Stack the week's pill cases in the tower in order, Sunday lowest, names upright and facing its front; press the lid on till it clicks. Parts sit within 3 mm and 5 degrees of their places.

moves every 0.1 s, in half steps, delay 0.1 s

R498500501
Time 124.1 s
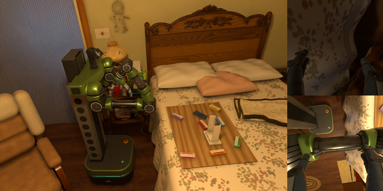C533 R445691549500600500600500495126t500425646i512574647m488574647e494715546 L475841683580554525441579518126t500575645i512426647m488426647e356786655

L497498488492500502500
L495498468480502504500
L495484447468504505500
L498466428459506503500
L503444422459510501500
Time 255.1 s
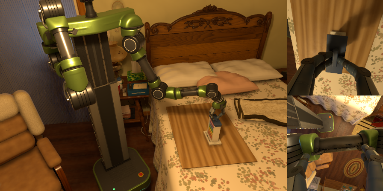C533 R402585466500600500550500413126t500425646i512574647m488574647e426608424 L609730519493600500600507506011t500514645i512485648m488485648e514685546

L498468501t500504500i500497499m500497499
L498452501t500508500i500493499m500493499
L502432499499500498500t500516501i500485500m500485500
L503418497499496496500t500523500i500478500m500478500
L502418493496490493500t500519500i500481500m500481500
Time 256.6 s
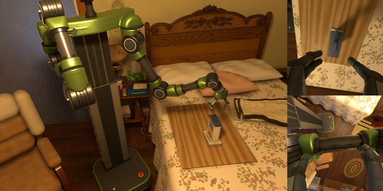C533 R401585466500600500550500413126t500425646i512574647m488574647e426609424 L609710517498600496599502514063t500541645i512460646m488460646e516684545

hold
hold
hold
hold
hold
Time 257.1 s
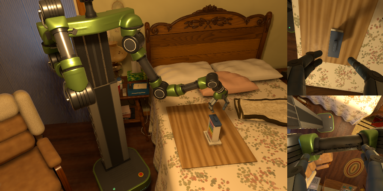C533 R401585466500600500550500413126t500425646i512574647m488574647e426609424 L609710517498600496599502514063t500541645i512460646m488460646e516684545

done
